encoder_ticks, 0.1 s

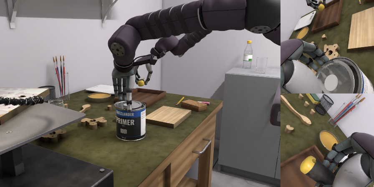R joints -35 67 -40 77 -99 -19 101, 801 32 110, 12 1 -99, 90 43 11, 25, tips 15 21 140, 21 61 140, 3 62 140, -13 59 136, -27 59 121. L joints -116 -51 -113 81 -34 57 -59, 625 430 125, 1 -2 -100, -58 82 -3, 101, tips 15 15 141, 21 -101 141, 4 -102 141, -13 -97 136, -28 -100 121. Torso joints 475. Camera 140 1182 391, 49 -84 -25, -86 -50 0
1654,2805,1588,2918,924,1831,3200,25,15,21,140,21,61,140,3,62,140,-13,59,136,-27,59,121,729,1469,766,2974,1656,2693,1376,101,15,15,141,21,-101,141,4,-102,141,-13,-97,136,-28,-100,121,475

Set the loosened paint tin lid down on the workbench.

1653,2805,1587,2919,923,1832,3200,11,16,58,127,19,41,132,5,52,136,-11,53,133,-27,59,121,729,1471,767,2973,1657,2695,1377,85,15,7,143,21,-96,141,4,-100,141,-13,-97,136,-28,-100,121,475
